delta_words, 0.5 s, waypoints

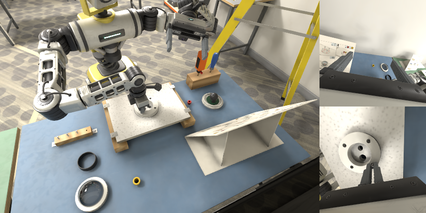R -81 607 483, 3 100 6, 43 4 -90, 8. L 90 294 470, -5 35 -93, -96 -26 -4, 110. Base. Camera 705, 1 77 64, 100 -1 0

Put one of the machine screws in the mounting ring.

R down 5 near 1 close 8 L right 0 B500500500
